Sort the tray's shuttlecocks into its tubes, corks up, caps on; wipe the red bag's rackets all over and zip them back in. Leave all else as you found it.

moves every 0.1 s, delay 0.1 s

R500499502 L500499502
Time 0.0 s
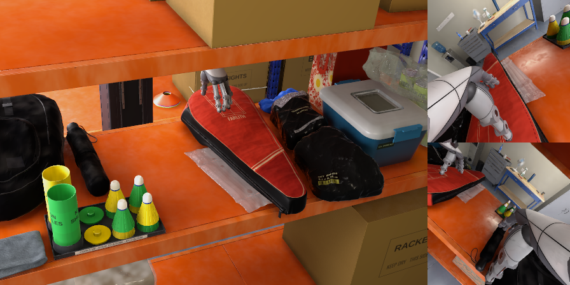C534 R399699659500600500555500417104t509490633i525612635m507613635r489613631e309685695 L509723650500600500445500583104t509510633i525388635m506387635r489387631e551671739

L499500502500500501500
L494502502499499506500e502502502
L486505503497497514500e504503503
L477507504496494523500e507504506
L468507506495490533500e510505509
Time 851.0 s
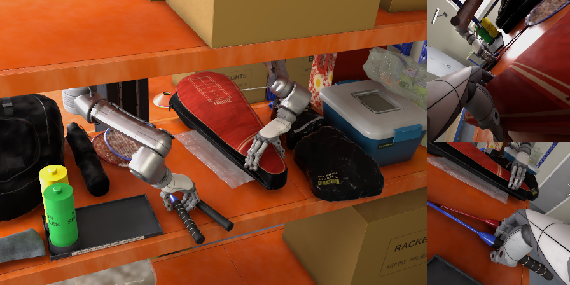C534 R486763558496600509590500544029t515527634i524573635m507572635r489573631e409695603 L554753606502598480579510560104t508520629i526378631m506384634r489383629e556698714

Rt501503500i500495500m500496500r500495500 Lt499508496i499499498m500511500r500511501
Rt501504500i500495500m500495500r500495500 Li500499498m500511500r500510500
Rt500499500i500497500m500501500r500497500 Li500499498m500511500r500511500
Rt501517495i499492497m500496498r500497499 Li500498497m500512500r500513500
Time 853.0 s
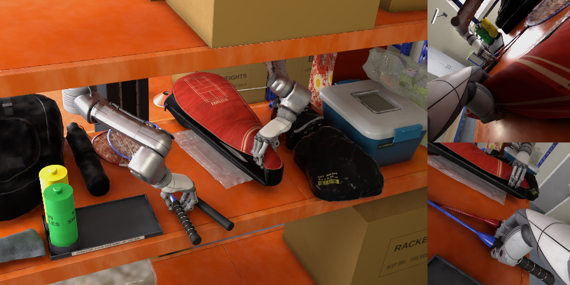C534 R486763558496600509590500544019t515531634i524566635m507566635r489566631e409695603 L554753606502598480580510560020t516469633i524433633m508433637r489414631e555697714

Rt505543479 L500496503t502471487i498513494m497525488r500506500
Rt504543479 L500497502t501477490i499511495m498522489r500505500
Rt504543479 L499497501t501480493i499510497m498520490r500505500
Rt504543479 L499497501t500485495i500507498m498518491e495496496
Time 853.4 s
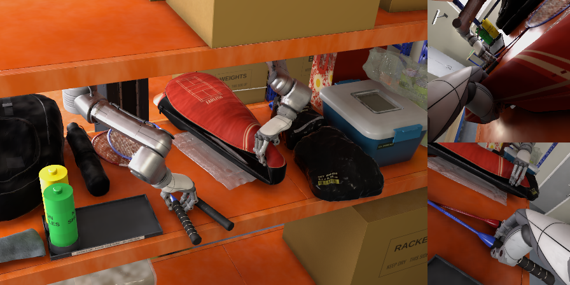C534 R486763558496600509590500544019t515531634i524566635m507566635r489566631e409695603 L555751606502598480580510560001t517459629i523442631m507441638r489422631e556697714

Rt504543479 L499497502t500490497i500503499m500516492r500502500
Rt504543479 L499496502t499494498i500501500m502514493
Rt504543479 L499496502t499496499i500499500m502513494
Rt504543479 L500496502t499496500i500499501m498513495
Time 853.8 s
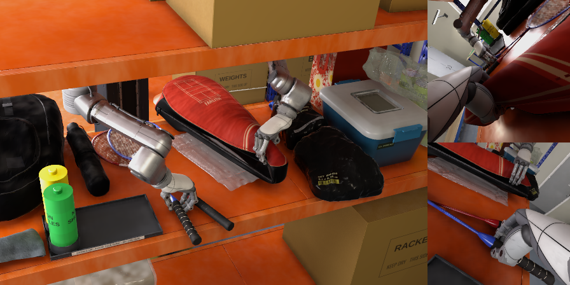C534 R486763558496600509590500544019t515531634i524566635m507566635r489566631e409695603 L554750606502598480580510560011t516467632i524440633m508440639r489425631e556695714

Rt504543479 L500496502t500494500i500499501m498512495
Rt504543479 L499495502t501491499r500500501
Rt504543480 L499495503t501488498
Rt504543480 L499495503t502481497i500504499m498516493r500501500
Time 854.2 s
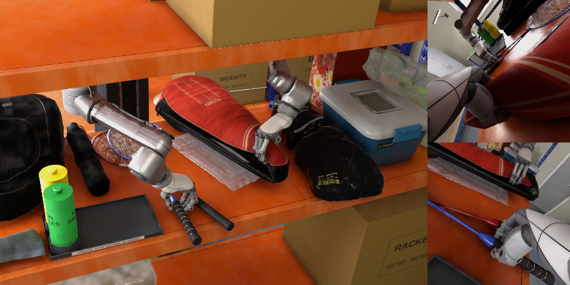C534 R486763558496600509590500544019t515531634i524566635m507566635r489566631e409695603 L555749606502598480579511560029t513481635i524434635m508437641r489423631e556695714

Rt504543479 L499495503t503474495i499508497m497517492r500503499
Rt504543479 L499495502t504466491i499512495m497520490r500505499
Rt504543479 L499494502t504463490i498514495m497521490
Rt504543479 L499494502t504466489i499512495m498520490r500504499
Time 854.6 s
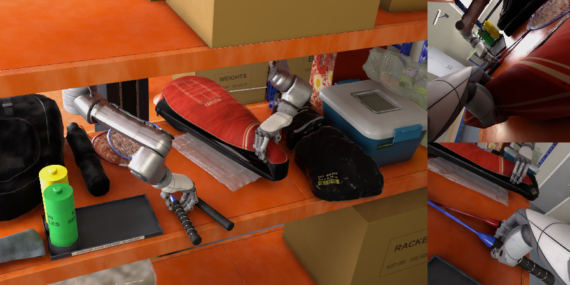C534 R486763558496600509590500544019t515531634i524566635m507566635r489566631e409695603 L555748606502598480579511560023t514477634i524437634m508439640r489425631e557694714

Rt504543479 L500495502t503472491r500504499
Rt504543479 L500496502t501480494i500506498m500516492
Rt504543479 Lt500486496i499503499m498514493r500501500
Rt504543479 Lt500491498i499500500m498512494
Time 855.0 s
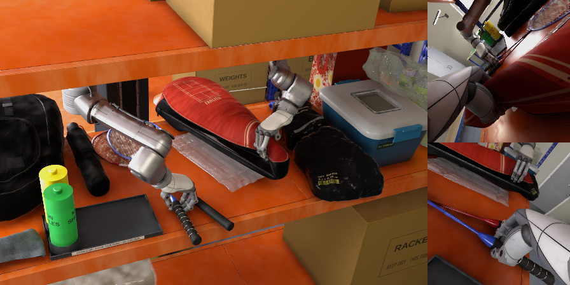C534 R486763558496600509590500544019t515531634i524566635m507566635r489566631e409695603 L555746606502598480580510560007t516465632i524442632m508443638r489429630e557693714

Rt504543479 Lt500495499i500498501m498511495
Rt504543479 Lt500496499i501498501m499510495r500500501
Rt504543479 Lt500495499i501498500m499511495
Rt503543479 Lt501492499i500499500m499511495
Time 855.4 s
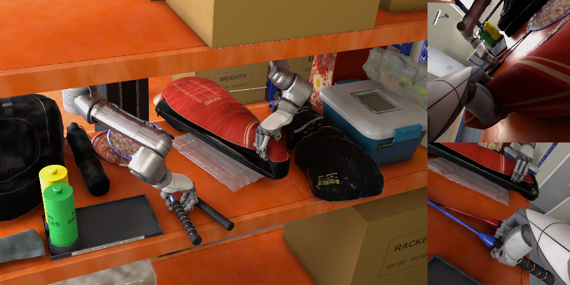C534 R486763558496600509590500544019t515531634i524566635m507566635r489566631e409695603 L555746606502598480580511560022t514476634i524436635m507440640r489427631e557693714

Rt503543479 Lt501486498i500502499m499513494r500502499
Rt503543479 L499498503t503476496i499507498m498516493r500504499
Rt503543479 Lt504464491i499513495m498519490r500505498
Rt503543479 Lt505456486i498517493m498522489r500506498
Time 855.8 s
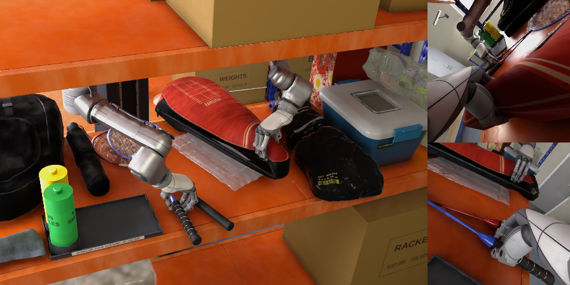C534 R486763558496600509590500544019t515531634i524566635m507566635r489566631e409695603 L555746606502598480580511560030t513482635i524434635m507438640r489427632e557693714

Rt503543479 Lt505460486
Rt503543479 L499498502500499500500t503470489i499510496m500517491
Rt503543479 Lt501482494i500505499m500514493
Rt503543479 Lt500488497i500501500m502512494r500500501
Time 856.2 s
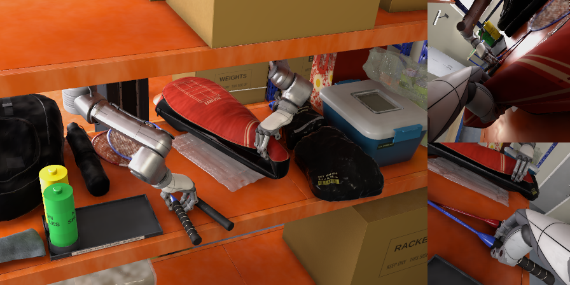C534 R486763558496600509590500544019t515531634i524566635m507566635r489566631e409695603 L554746606502598480579511560003t517463631i523443632m504444637r489431630e557693714

Rt503543479 Lt500492498i500499500m503510495
Rt503543479 Lt500495499i500499501m499509496
Rt503543479 Lt500495499i500499501
Rt503543479 Lt500494499i500499501m498510496
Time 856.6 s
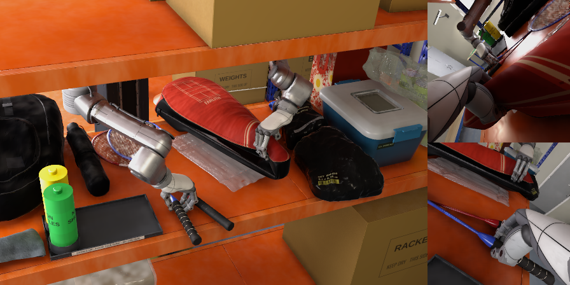C534 R486763558496600509590500544019t515531634i524566635m507566635r489566631e409695603 L554746606502598480579511560015t515472634i524439634m508442639r489430631e557693714

Rt503543479 Lt501492499i500499500m499510495r500501500
Rt503543479 Lt501490499
Rt503543479
Rt503543479 Lt502481497i500504499m499513494r500503499
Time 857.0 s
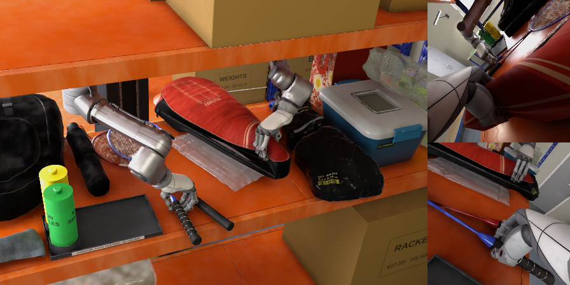C534 R486763558496600509590500544019t515531634i524566635m507566635r489566631e409695603 L555746606502598480579511560030t513483635i524434635m507439640r489428632e557693714

Rt503543479 Lt503474495i499508498m499515493
Rt503543479 Lt503469494i499510497m498517492r500504499
Rt503543479 Lt504467492i499511496m498518492
Rt503543479i498478490 Lt503469492i499510496m498517492r500504499
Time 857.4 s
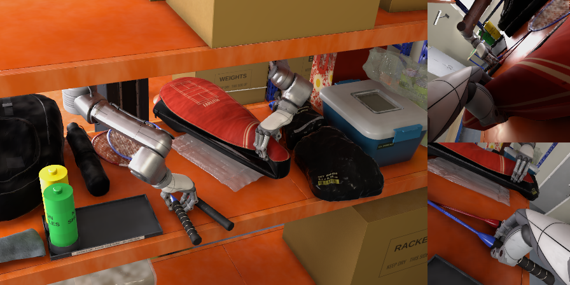C534 R486763558496600509590500544019t515531634i524566635m507566635r489566631e409695603 L555746606502598480579511560024t514479635i524437635m507440639r489429632e557693714

Rt503543479 Lt502475493i499507497m499515492
Rt502543479 Lt501482495i499504498m499513493
Rt502543479 Lt501488497i500501499m500511494
Rt502543480i498478491 Lt500490498i501500500m500510495r500501500
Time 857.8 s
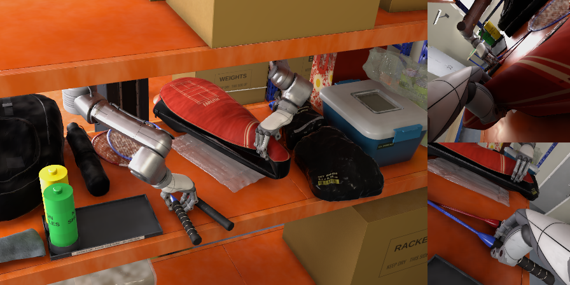C534 R486763558496600509590500544019t515531634i524566635m507566635r489566631e409695603 L554746606502598480579511560012t515470633i524440633m506443638r489431631e557693714

Rt502543480 Lt500491498i500500501m500510495
Rt502543479 Lt501490498
Rt502543479i496479491 Lt501488498i500501500m499511495
Rt502543479 Lt502484498i500503499m498512495
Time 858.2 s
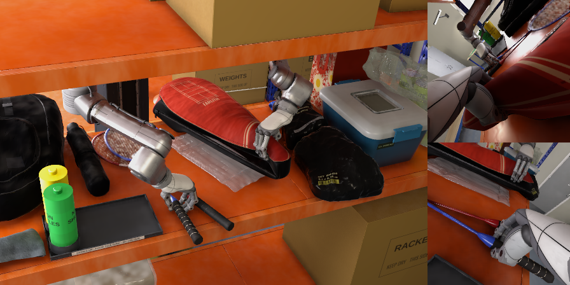C534 R486763558496600509590500544019t515531634i526566635m507566635r489566631e409695603 L554746606502598480579511560024t514479634i524436635m508440639r489430632e557693714

Rt502543479 Lt502479496i499506498m498513494r499503499
Rt502543479 Lt503475495i499507497m498515493
Rt503543479 Lt503474495i499507497
R500491502501499501500t503543479 Lt503473494i499508497m498515493
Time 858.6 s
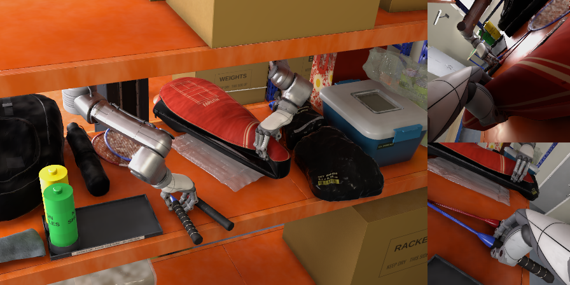C534 R486763558496600509590500544019t515531634i526566635m507566635r489566631e409695603 L554746606502598480579511560024t514479635i524437635m508440639r489430631e557693714

R500477502503499502500t503543479 Lt503474494
R498463499504501503500t503543479 L499498502500500499500t502477494
R495452496505504504500t503543479r499493497 L498498503500501500500t502482496i500504499m498513494
R488452489504508505500t503543479e510477500 L497498503500502500500t501486497i500502500m498512495e493501494
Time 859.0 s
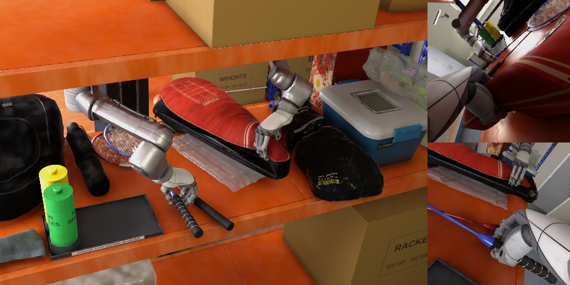C534 R485756558494599512590500544019t515531634i526566635m507566635r489566631e411692603 L555746606502598480580510560016t515472634i524439634m508442639r489431631e557693714

R480461482501513505500t503543479e500478500 L497499502500503500500t501489498i500501500m499511495r500501500e490499491
R474470477498517505500t503543479i496478491r500494498 L496499502500503499500t501491498i500500499m499511495
R472476475496518504500t503543479 L495498502500504499500t501492499i501500500m499511495
R472478475496518504500t503543479 L496498503500504500500t501491499i501500500m499511495
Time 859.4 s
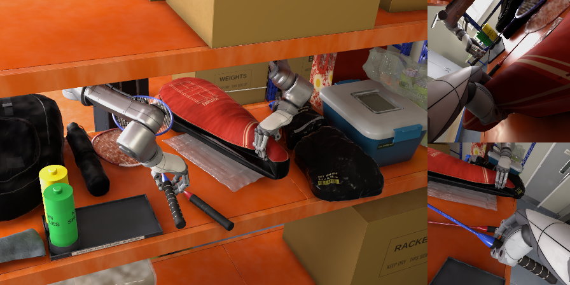C534 R478739551490598516596505527019t515531634i526566635m507566635r488566631e408683603 L554746606501598480582510556022t514477635i524436635m507440640r489430632e555693713

R472479475496518505500t503543479 L497498503500504500500t502485497i500503499
R473479475495518505500t503543479 L497499503500503500500t503478496i499507498m499514493r500503499
R473479475495518504500t503543479e494488501 L497499503500503500500t503473494i499509497m498516492r500504499
R472478475495518504500t503543479i496477490e497487501 L496498503500504500500t504467492i498512496m498518491
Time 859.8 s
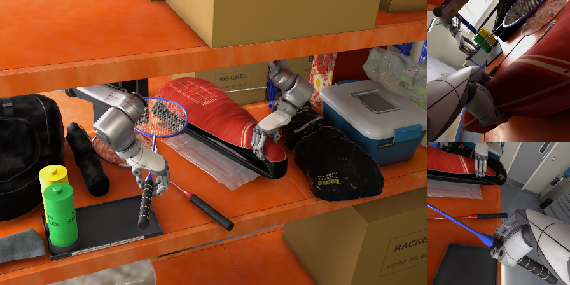C534 R465731539487598513599513501019t515531634i526566635m507566635r488566631e400677604 L552746606500598480585511552028t513481635i525435635m507439640r489430632e553693711

R472478475496518504500t503543479e501489502 L497498503500503499500t504466491i498512496m499518491r500505499
R472479475496518504500t503543480m499487494e505491501 L498498503500502499500t503469491i499511496
R473479475495517504500t502542480 L498498503t502477493i499508497
R475481478495516504500t502542479 L498498503500501500500t501486496i500504499m498512494
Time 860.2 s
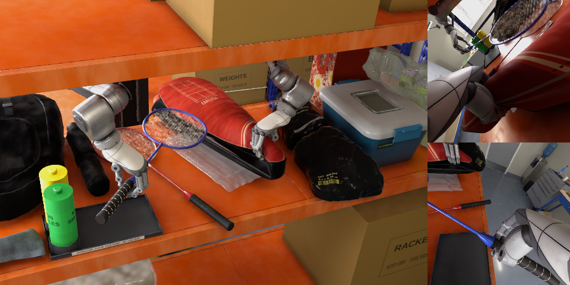C534 R453722528485598511595517473019t515531634i523567635m506566635r488565631e397671605 L552746606500598480587510548009t516467633i524440633m508443638r489433631e551692709

R480483483497513504500t502542480 Lt500492498i500501500m498510495
R486489489498509503500t502542480 Lt500496499i500499500m498509495r500501500
R495494497t502542480 Lt500496499i500498500m499509495
Rt502542480 Lt500494499i500499500m499510495
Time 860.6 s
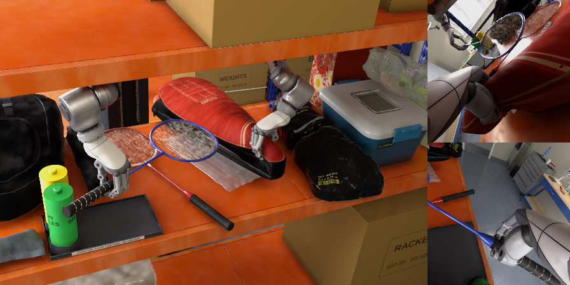C534 R444716519482598509587521455019t515531634i523567635m506566635r488565631e398669605 L551746606499598480588510547017t515473634i524438634m507441639r489433631e550692708

Rt502542480 Lt501492499m500511495
Rt502542480r501495499 Lt502485498i500503499m499512494
Rt502542480 Lt503476496i500507498m499515493r500503499
Rt501542480 Lt504467492i499512496m498517492r500504498
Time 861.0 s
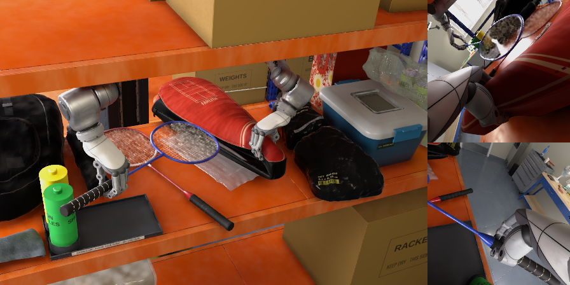C534 R443716519481598509586521454019t515531634i523567635m506566635r488565631e398669605 L551746606499598480587510547030t513483635i524434635m507439640r489432632e550692708

R500499504t501542480 Lt504462490i499515495m498519491r500505498
Rt501542480 L498498504t504467490i499512495
R499499504t501542480 L498498504t502476493i499508497m501514493r500502499
R499498504t501542480 L499498504499500500500t501485496i499502499m504509495r501500500
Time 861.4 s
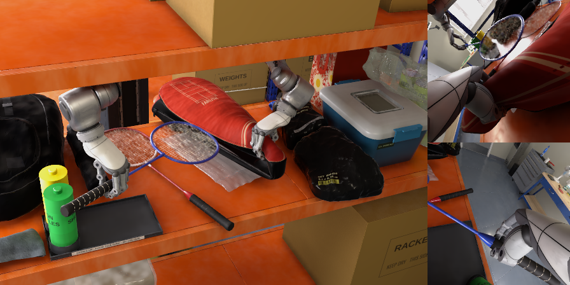C534 R444716519481598509586521454019t515531634i523567635m506566635r489565631e398669605 L551746606499598481588510547007t516468633i524442633m502446637r488436630e550692709

Rt501542480 Lt500490498i500499501m504507496
Rt501542480 Lt500493499i500499501m502508496r500499501
Rt501542480 Lt500495499i500499501m500509496
Rt501542480 Lt500494499i500499500m499509496
